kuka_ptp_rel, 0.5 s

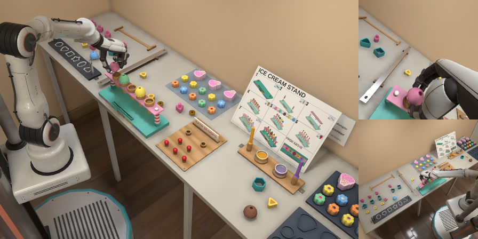R joints -48 2 119 -46 38 49, 462 374 187, -1 0 -100, 96 28 -1, 43, tips 21 31 177, 34 96 178, 9 95 177, -14 60 80, -31 59 73. Torso joints 482. Base. Camera 152 -1036 1204, 30 64 -70, 90 -43 0

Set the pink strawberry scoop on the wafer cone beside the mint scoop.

PTP_REL {A1 -0.02, A2 0.51, A3 0.30, A4 -0.02, A5 -0.84, A6 0.86}
GRIP(28.5)
SET_thumb({thumb_x 1.1, thumb_y 0.2, thumb_z 0.4})
SET_ring({ring_x -0.2, ring_y 1.0, ring_z -0.8})
